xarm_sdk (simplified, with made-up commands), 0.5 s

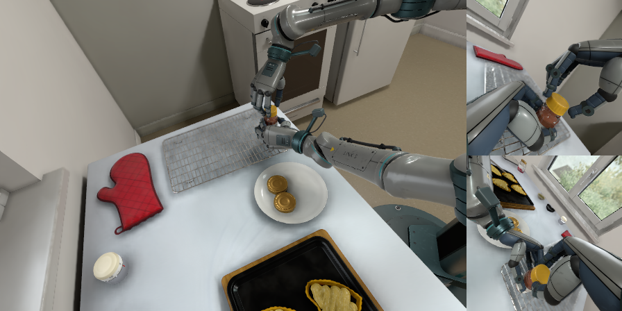R 668 76 905, 1 -1 -100, 33 94 -1, 37, tips 15 20 122, 21 71 123, 4 73 123, -13 70 119, -28 71 108. L 679 74 853, 48 -83 -28, -87 -48 -6, 33, tips 13 -19 122, 16 -66 122, 3 -67 123, -14 -68 119, -28 -62 108. Camera 502 616 1352, 35 -56 -75, -92 -37 -15
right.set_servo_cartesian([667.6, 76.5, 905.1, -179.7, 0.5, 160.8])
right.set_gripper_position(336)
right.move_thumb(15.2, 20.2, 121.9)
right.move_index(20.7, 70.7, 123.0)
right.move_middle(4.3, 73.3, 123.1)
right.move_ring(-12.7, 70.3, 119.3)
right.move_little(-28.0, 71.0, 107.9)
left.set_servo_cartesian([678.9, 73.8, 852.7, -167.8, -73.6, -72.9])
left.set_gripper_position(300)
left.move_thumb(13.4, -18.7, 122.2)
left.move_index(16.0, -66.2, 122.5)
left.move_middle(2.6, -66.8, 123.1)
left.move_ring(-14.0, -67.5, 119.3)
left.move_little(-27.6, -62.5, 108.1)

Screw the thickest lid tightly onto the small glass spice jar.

right.set_servo_cartesian([670.0, 77.6, 903.7, -180.3, 0.3, 114.5])
right.set_gripper_position(151)
right.move_thumb(18.2, 53.3, 109.1)
right.move_index(20.4, 49.0, 117.2)
right.move_middle(4.2, 63.5, 120.1)
right.move_ring(-12.7, 65.3, 119.3)
right.move_little(-27.5, 66.3, 107.8)
left.set_servo_cartesian([678.7, 74.2, 853.3, -167.8, -73.6, -72.8])
left.set_gripper_position(162)
left.move_thumb(18.9, -67.7, 99.2)
left.move_index(19.5, -38.9, 113.5)
left.move_middle(4.4, -52.2, 116.8)
left.move_ring(-12.3, -63.3, 118.1)
left.move_little(-27.7, -62.3, 108.1)
